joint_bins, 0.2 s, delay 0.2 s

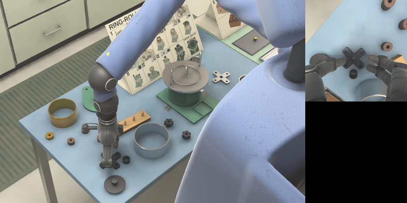R joints 93 5 -128 102 -52 -5 -137, 619 84 29, 0 0 -100, 79 -61 0, 57, tips 0 -40 166, 15 39 167, -15 39 167. Torso joints 822. Base. Camera -312 582 1360, 57 -41 -71, -58 -82 1

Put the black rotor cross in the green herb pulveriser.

127 128 127 127 129 127 127 95 128 128 128 128 128 128 128 128 128 128 128 128 128
